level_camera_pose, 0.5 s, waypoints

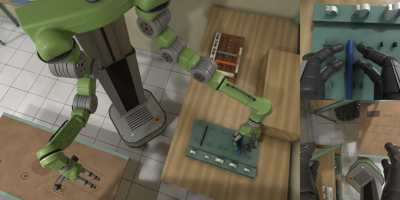R -381 957 45, 14 95 -27, -94 21 28, 126, tips 18 -74 147, 18 74 147, -18 74 147, -18 -74 147. L 401 1061 197, -18 82 -55, -95 1 32, 23, tips 18 19 147, 18 -19 146, -18 -20 146, -18 19 146. Base. Camera 1094, -6 91 41, 100 7 0
R405739261514595473406521528126t500500500i500500500m500500500r500500500 L600765299482582445405501532023t500500500i500500500m500500500r500500500 B500500500

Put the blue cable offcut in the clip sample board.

R405739261513595473406521528126 L600766299482582446405500532013t500494500i500504500m500504500r500497500
